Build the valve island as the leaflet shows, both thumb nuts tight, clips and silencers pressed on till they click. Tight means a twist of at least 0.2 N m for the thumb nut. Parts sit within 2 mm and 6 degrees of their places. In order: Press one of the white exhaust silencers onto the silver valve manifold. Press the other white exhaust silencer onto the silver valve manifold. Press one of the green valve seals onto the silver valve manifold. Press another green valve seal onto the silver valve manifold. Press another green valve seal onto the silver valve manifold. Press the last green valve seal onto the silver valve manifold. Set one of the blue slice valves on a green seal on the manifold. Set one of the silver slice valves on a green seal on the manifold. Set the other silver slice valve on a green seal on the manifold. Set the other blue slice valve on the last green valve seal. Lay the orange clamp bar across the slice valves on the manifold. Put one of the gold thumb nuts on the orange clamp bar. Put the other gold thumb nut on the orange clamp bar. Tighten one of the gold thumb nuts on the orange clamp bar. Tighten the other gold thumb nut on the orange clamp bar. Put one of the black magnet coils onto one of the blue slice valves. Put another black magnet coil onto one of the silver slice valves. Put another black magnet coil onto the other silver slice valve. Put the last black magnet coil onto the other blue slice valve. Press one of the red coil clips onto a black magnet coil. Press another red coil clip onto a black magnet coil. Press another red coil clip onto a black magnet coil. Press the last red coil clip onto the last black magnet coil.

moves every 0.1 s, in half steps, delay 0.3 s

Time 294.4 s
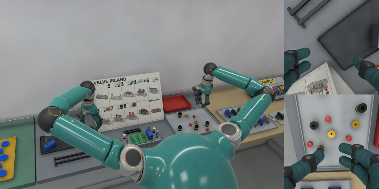C535 R600706534499600501464499593022t500480645i512519646m488519647e664661495 L441718489501600501404500529066t500542646i512459647m488459647e425649417

L375498496500460500500
L384498496500464500500
L397500496499468502500
L432508498501478503500
L462516499501488503500
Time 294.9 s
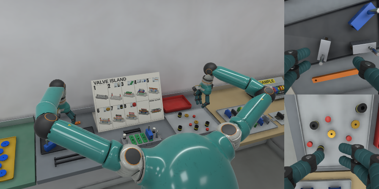C535 R600706534499600501464499593022t500480645i512519646m488519647e664661495 L407717487501600500400501491066t500542646i512459647m488459647e423654415

L486512502
hold
hold
hold
L500522500
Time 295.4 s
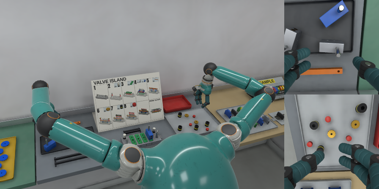C535 R600706534499600501464499593022t500480645i512519646m488519647e664661495 L390719487500600501404501474066t500542646i512459647m488459647e423657420

L502544501e499506502
L502560501e498510508
L502560501
L500552500
L500538500500502500500
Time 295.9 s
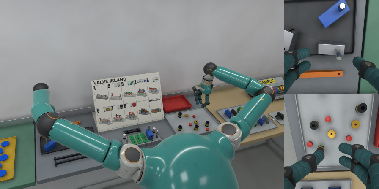C535 R600706534499600501464499593022t500480645i512519646m488519647e664661495 L390724487500600501404500474066t500542646i512459647m488459647e423657420

L500520500
L502506501500500500500
hold
hold
Lt500496500i500504500m500504500
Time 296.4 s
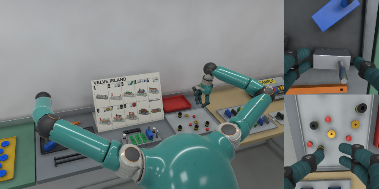C535 R600706534499600501464499593022t500480645i512519646m488519647e664661495 L390736487500600500403500475066t500542646i512459647m488459647e422661421

L500502500t500495500i500505500m500505500
Lt500495500i500505500m500505500
Lt500495500i500505500m500505500
Lt500495500i500505500m500505500
Lt500500499i500505500m500505500
Lt500499500i500501500m500501500
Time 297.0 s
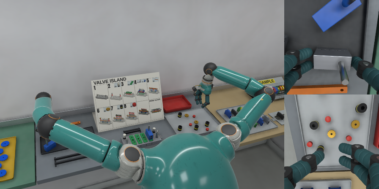C535 R600706534499600501464499593022t500480645i512519646m488519647e664661495 L391736487500600500403500474058t500538646i512463647m488463647e422661422

L498496499t500493499i500504499m500504499
L498478499t500486498i500507499m500507499
L500458500t500485497i500510498m500510498
L502452501
L500458500t500485497i500511498m500512498
L498476499t500486497
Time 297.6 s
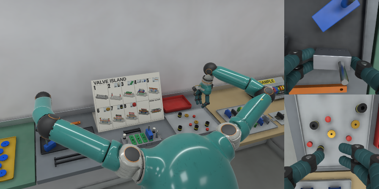C535 R600706534499600501464499593022t500480645i512519646m488519647e664661495 L390735487500600500403500474052t500535646i512466647m488466647e422660421

L500492500
hold
hold
L519496498500506500500
L543494494500514500500
L572490491500524500500
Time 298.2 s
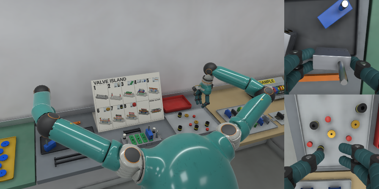C535 R600706534499600501464499593022t500480645i512519646m488519647e664661495 L391726487500600500403500474051t500534645i512466647m488466647e423658420

L594488486500532500500
L611486483500536500500e499486462
L618484482498538499500e502486470
L622484484499540497500e503488481
L622486484499542497500
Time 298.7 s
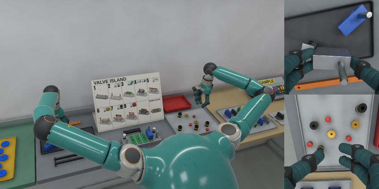C535 R600706534499600501464499593022t500480645i512519646m488519647e664661495 L405725485500600500400500491051t500534645i512466647m488466647e422656413

L622484487498542499500
L625486490498540499500
L624486497499540497500
L621486504499542497500e520468546
L623484509499542497500e530462562
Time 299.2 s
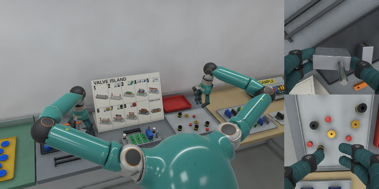C535 R600706534499600501464499593022t500480645i512519646m488519647e664661495 L437721481499600500404499528051t500534645i512466647m488466647e422653409

L623486514501540498500e537462570
L623486518501540498500
L622486520499542497500
L622486520498542499500
L619488521500540500500e568470580
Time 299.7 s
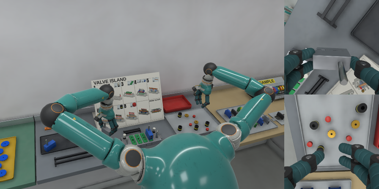C535 R600706534499600501464499593022t500480645i512519646m488519647e664661495 L471717482499600500422499562051t500534645i512466647m488466647e429645422

L617494520501546498500e572476576
L611502519501548498500
L584530515499530497500
L556554510
L527556504
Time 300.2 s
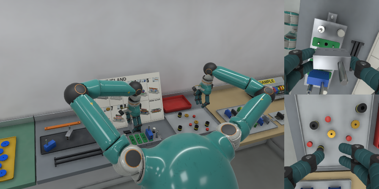C535 R600706534499600501464499593022t500480645i512519646m488519647e664661495 L504714488499600500453499588051t500534645i512466647m488466647e446637445

L508540502
L500520500
hold
hold
hold
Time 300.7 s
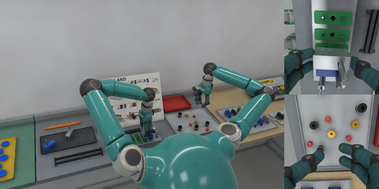C535 R600706534499600501464499593022t500480645i512519646m488519647e664661495 L517724490500600500465500594051t500534645i512466647m488466647e456641458

L500500500
L500502500502502501500
L500508500
L501510498
L501510498
L500512500
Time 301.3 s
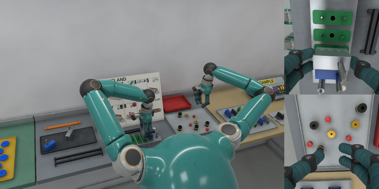C535 R600706534499600501464499593022t500480645i512519646m488519647e664661495 L517726490500600501465499594051t500534645i512466647m488466647e456641458

L500516500
L500514500
hold
hold
Lt500493499i500506499m500506499
